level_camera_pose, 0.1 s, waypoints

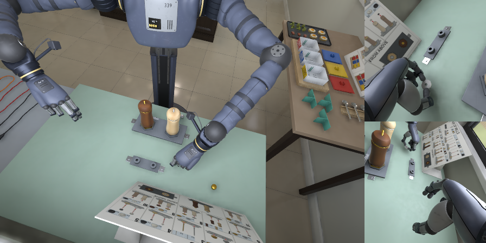R -349 519 371, 0 100 0, 78 0 -63, 68, tips 15 5 125, 24 88 126, 7 88 125, -10 40 66, -21 39 60. L 54 690 271, -6 99 15, 76 -5 65, 9, tips 18 -30 106, 18 -63 108, 6 -45 64, -10 -42 58, -22 -41 52. Base. Camera 711, 7 83 55, 100 -9 0
R413630343500600500578500437068t500500500i500500500m500500500r500500500l500500500 L514673318494599515576495565009t500500500i500500500m500500500r500500500l500500500 B500500500

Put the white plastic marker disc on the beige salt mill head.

L514668319494599515576495565007t499499499i500502499m500501502l501501501
